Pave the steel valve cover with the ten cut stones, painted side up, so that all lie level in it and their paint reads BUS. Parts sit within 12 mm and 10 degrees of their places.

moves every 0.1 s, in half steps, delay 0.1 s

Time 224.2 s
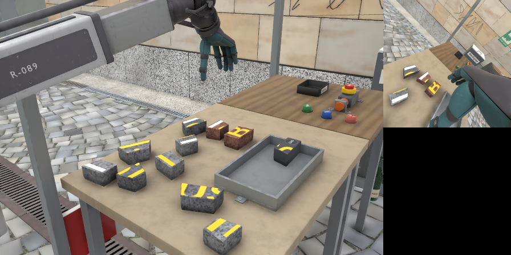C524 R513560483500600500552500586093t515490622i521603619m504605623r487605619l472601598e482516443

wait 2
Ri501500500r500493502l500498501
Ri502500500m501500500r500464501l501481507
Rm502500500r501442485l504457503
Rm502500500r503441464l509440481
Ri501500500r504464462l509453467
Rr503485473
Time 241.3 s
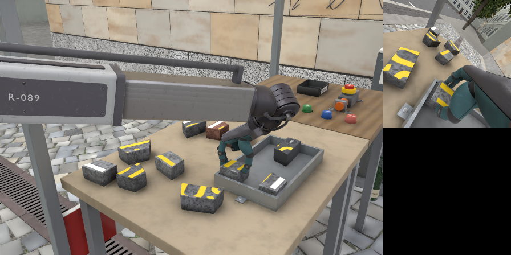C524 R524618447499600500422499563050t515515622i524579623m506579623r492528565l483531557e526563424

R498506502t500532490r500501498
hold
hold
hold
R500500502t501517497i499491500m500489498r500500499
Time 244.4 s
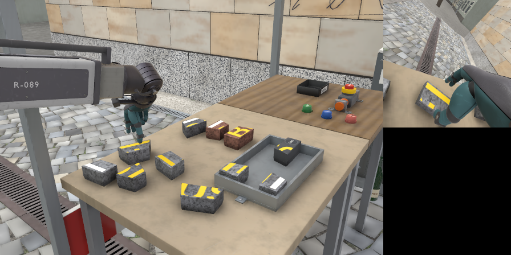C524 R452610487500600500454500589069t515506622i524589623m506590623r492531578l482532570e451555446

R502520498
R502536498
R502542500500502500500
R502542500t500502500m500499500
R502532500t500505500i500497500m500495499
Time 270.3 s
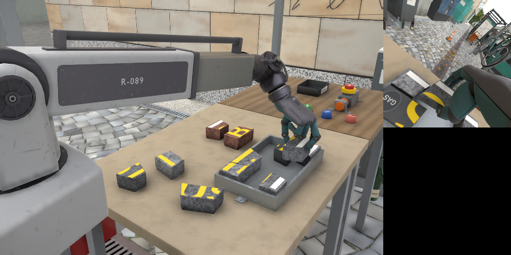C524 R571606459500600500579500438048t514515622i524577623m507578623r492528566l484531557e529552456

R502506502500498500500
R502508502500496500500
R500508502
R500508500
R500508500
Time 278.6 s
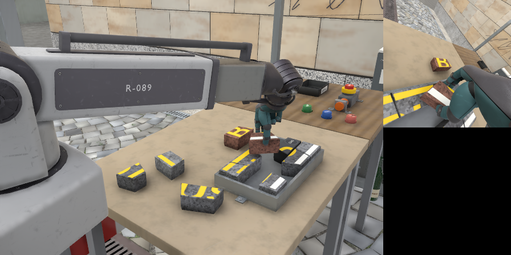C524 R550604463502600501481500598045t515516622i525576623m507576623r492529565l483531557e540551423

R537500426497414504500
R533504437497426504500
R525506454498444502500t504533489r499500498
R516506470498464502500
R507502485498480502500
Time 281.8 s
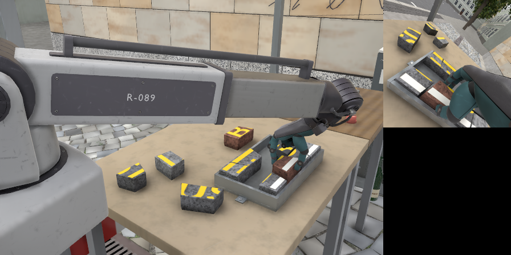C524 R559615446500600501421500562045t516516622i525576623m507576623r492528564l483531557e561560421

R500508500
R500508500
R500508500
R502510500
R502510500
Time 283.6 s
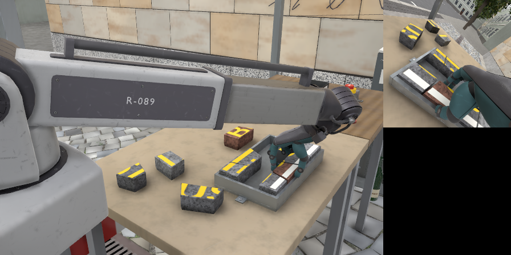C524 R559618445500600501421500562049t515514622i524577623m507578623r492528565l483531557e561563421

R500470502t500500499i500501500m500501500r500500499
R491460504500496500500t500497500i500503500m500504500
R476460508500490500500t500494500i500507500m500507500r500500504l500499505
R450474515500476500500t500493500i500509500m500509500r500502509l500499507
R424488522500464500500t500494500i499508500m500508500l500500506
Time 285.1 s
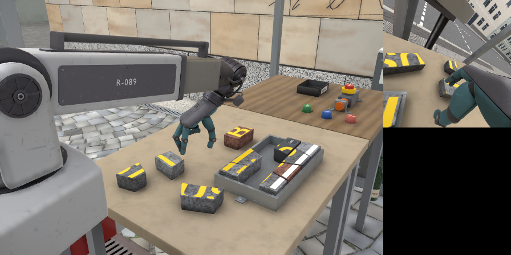C524 R493609464501600501409502459068t514506622i523589623m507589623r491532579l482532570e498555460

R435504520500468502500
R461504513500480502500
R482504507
hold
hold
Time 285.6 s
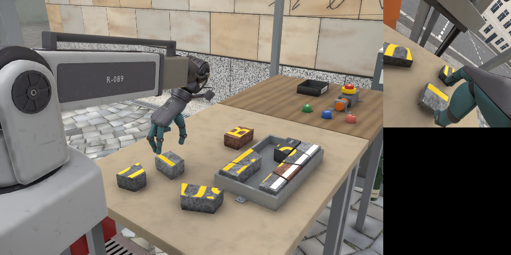C524 R479610467501600500420501440068t514506622i523589623m507589623r491532579l482532570e487555466

hold
hold
hold
R504500499
hold
hold
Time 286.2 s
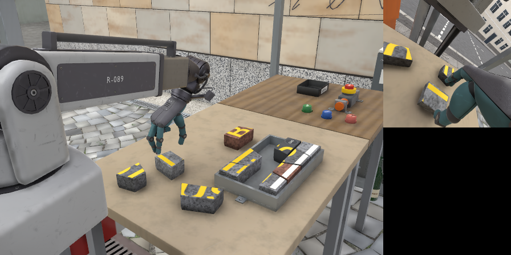C524 R480610467500600500420501440068t514506622i523589623m507589623r491532579l482532570e488555465

hold
R500518500
R498538498500498500500
R500546498
R500542498t501502500m500498500
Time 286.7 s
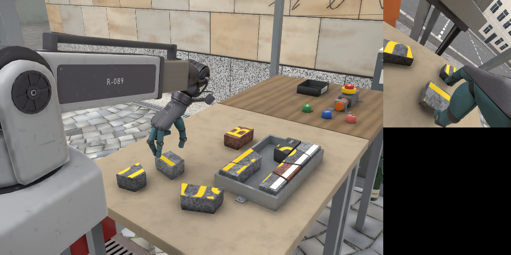C524 R480615467500600500420501440068t514506622i523589623m507589623r491532579l482532570e487561465

R502530498t501505500i500497500m500495500
R500518498t500508500i500493500m500492500
R502508500t500510500i500491500m500490500
Rt500507500i500490500m500489500
Rt500495500i500490500m500496500
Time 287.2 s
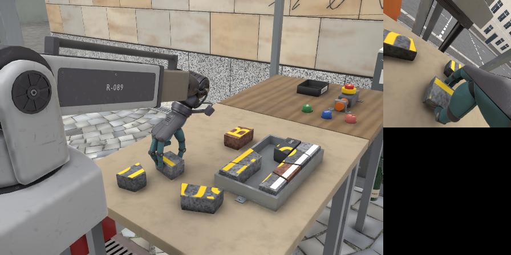C524 R480621466500600500420501440054t515512622i523581623m507581623r491532579l482532570e487565465

Rt500507499i500496500m499494498r500499498l501500499
Rt501523496i499492500m499489497r500499496l501499497
Rt503535492i499488499m499485496l502499496
R502498500i499486499r500499496l502499496
R504484501t503533491i499483498m500481495r500499496l502499496
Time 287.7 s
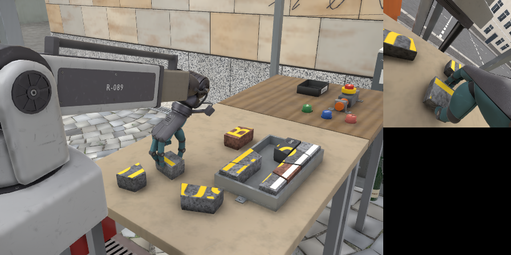C524 R480621467501600500420501440052t515513622i524579623m506579623r491531576l483531567e487565465

R509464504500504500500r500499496l501499496
R527442509500514500500r500499496l501499496
R548426513500524502500t502533490r500499496
R577432523500534502500r500499496l500500498
R600450532500546500500r500499496l500500498
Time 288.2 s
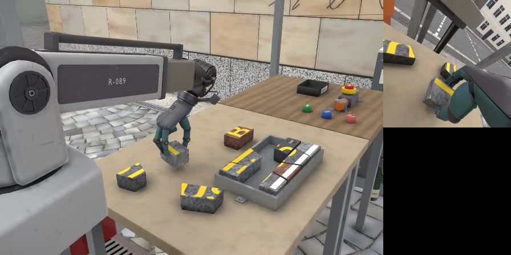C524 R487608469500600500413500450051t515513622i524579623m507580623r492529571l484530560e498553466

R615474537500554500500
R619490535500556500500i498482497r500500496l500501499
R621498538500556500500
R621498538500556498500r500500496l500501499
R621498538500556498500
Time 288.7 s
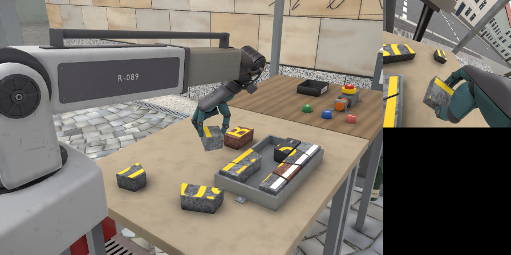C524 R517604478499600500400499497051t515513622i524579623m507580623r492529567l483531558e531551465

R621498538502558498500
R623500540502558498500
R619500539500556498500
R605502535500550498500
R586504527502542498500
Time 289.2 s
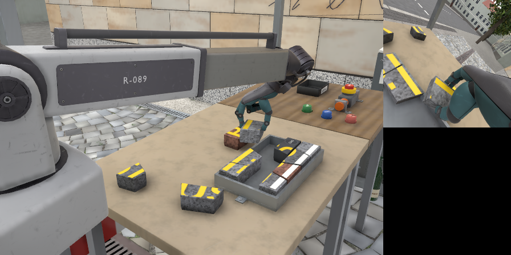C524 R549604488500600500412500547051t515513622i524579623m507580623r492528565l483531557e558552464

R561504520502530498500
R537504511500518498500
R515502507500508498500
hold
hold
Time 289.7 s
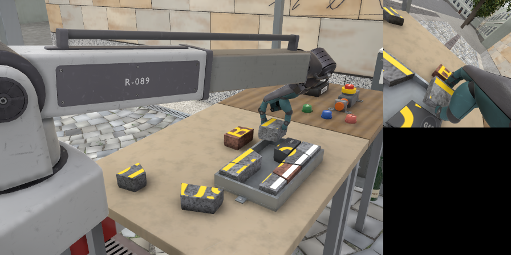C524 R561606492500600500423500563051t515513623i524579623m507580623r492528565l483531557e565553463

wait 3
R498496500
hold
R498496500
hold
hold
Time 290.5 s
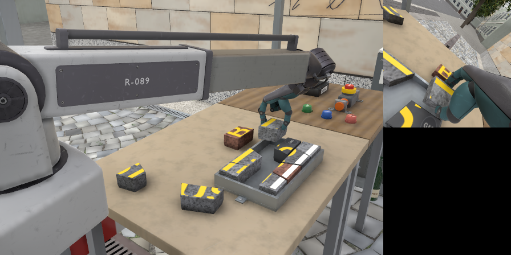C524 R560606492500600500422500563051t515513623i524579623m507580623r492528565l483531557e564553463

R500498500
R502502500
R502506498
R502506498
R502506498
R502508500
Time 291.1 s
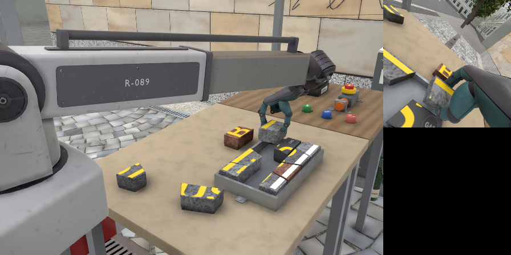C524 R561608492500600500422500563051t515513623i524579623m507580623r492528565l483531557e564555463

R500508500
R500506500
R500506500
R500508500
R500508500
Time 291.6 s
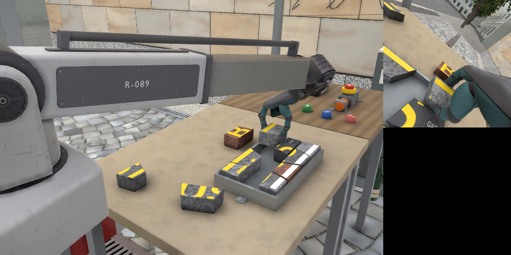C524 R561611492500600500422500563051t515513623i524579623m507580623r492528565l483531557e565557463

R500508500
R498508500
R498508502
R500508502
R500508502
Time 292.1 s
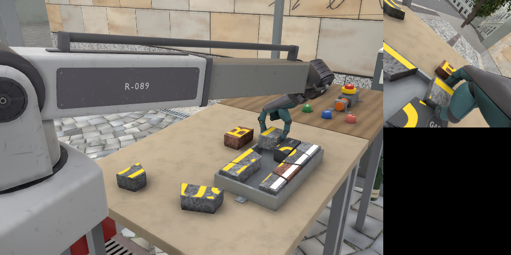C524 R561614492500600500422500563051t515513623i524579623m507580623r492528565l483531557e565560463

R500506502
R500506502
R500504502
R500496500
hold
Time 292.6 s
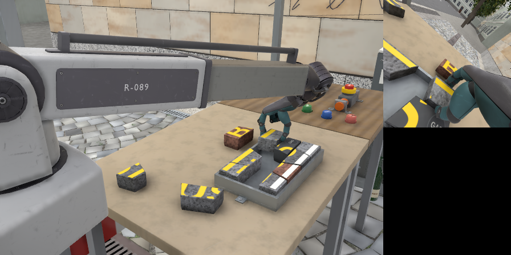C524 R561615492501600500422501563051t516513622i524579623m507580623r492528565l483531557e564561463

hold
hold
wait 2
Rt501527493i499486498m499484496
R500498500t500511499i499495500m500494499r500500499
R500496500t500499500i500501500m500501500r500500501
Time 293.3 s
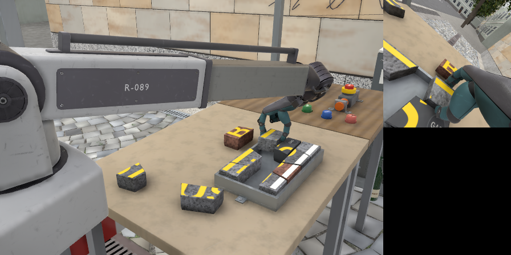C524 R561615492500600500422500563052t516513623i524580623m507580623r492528565l483531557e564561463

R500494500r499500500
R500484500r500500499
R498476502t500499500i500502500m500502500r500500503l500500503
R488474508t500496500i500505500m500505500r500500505l500500505
R474480519t500494500i500508500m499507500r500502509l500501510
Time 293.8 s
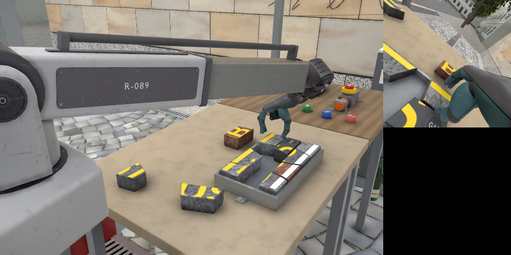C524 R560611492501600500422500563055t516512623i524582623m507582623r492528568l483531558e564557464

R448488539500502500500i500506500l500500506
R426496555500504500500r500502505
R415500563l500500502
R415502563500502500500t500500499r500501502l499501505
R436504549
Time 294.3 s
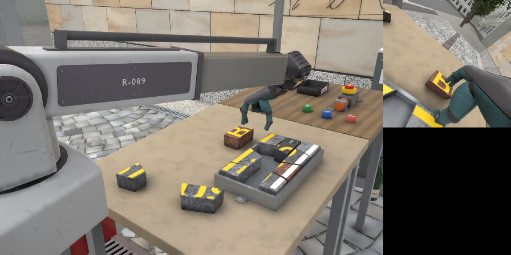C524 R543609505501600500424500565067t515506622i524589623m506588623r492531576l483531566e546556475

R462506529502502502500
R483504513502502502500
hold
R500500500
hold
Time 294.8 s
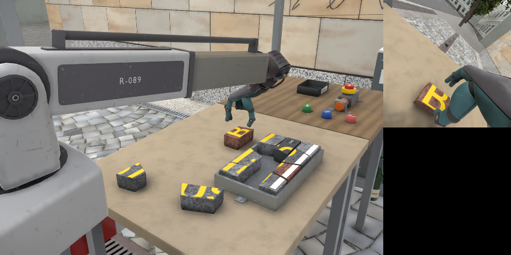C524 R536610511500600501424500565067t516507622i524589623m506588623r492531578l482532570e542557478

hold
hold
hold
R502500500
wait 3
R502518500
R500538500500498500500
R500546500
R500542502i500497500m500498499
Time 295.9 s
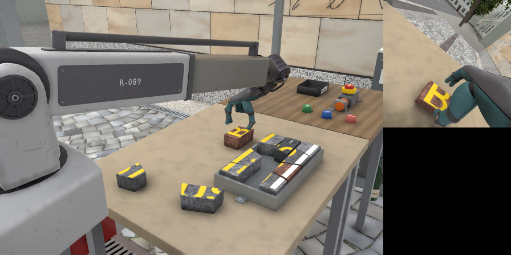C524 R536615511500600501424500565067t516507622i524589623m506588623r492531578l482532570e542562478

R500532502t499503500i500494500m500495499
R502518500t499507500i500491500m500492500
R502508500t500510500i500490500m500490500
R500502500t500509500i500490500m500489500
Rt500500501i500499500m501500500
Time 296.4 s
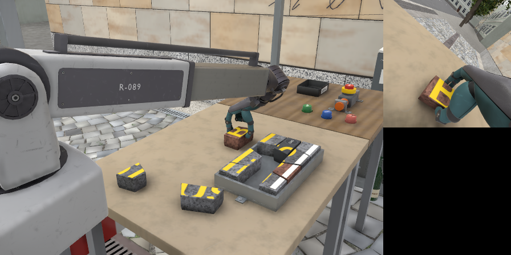C524 R536621511500600501424500565052t515512622i524580623m506579623r492531578l482532570e542566478

Rt501510499i499495500m500496499r500499498l501500499
Rt502524495i499489499m500489497r500499496l502500497
Rt503532491i498483498m499484495l502499496
R502498500r500499496l502499496
R500484498t503533490i498480497m499481495r500499496l501499496
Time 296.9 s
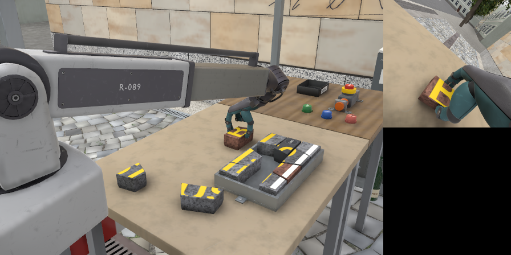C524 R536621511500600501424500565050t515514622i524579623m506579623r492530574l483531566e542566478

R502466492r500499496l501499496
R501442474r500499496l501500496
R503424452r500499496l501500497
R505430423500498500500r500499496l501500497
R505444401r500499496l500500498
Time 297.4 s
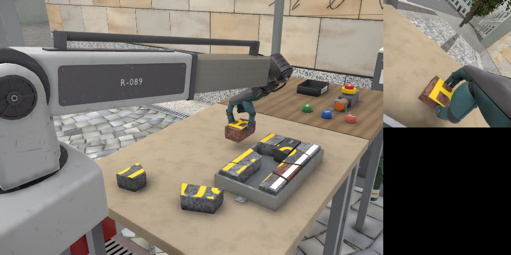C524 R536608501500600501424500564050t515514622i523579623m506579623r492529569l484530560e542554469

R506470387498498500500
R507488379498498500500t502533490r500500497l500501499
R507498377
R508498375500496502500
R507498377r499500497
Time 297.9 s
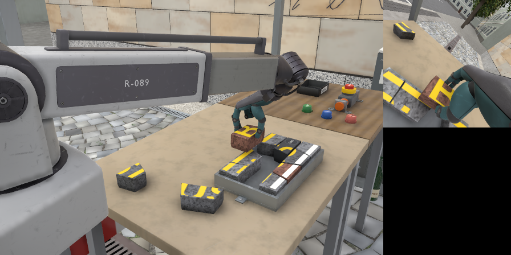C524 R538604469500600501422499563050t515514622i523579623m506578623r492528565l483531557e541551440

R507498381498498500500
R506500395498498500500
R505504413
R504506440
R503504464498498500500
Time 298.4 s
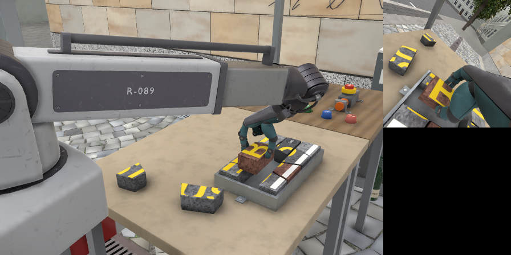C524 R539605444500600501422499562050t515514622i523579623m506578623r492528564l483531557e541552418

R503502484
hold
hold
R500496502
hold
hold
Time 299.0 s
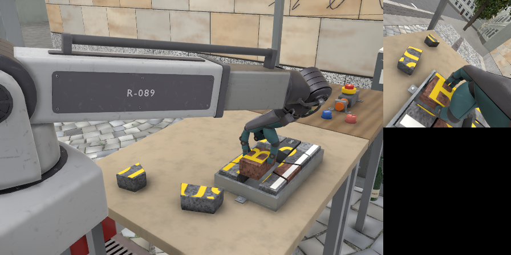C524 R539606442500600501421500561050t515514622i523579623m506578623r492528564l483531557e541552417

hold
R500496502t501533489i499480497r500501498l501500500
hold
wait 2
R500500500
R500504498
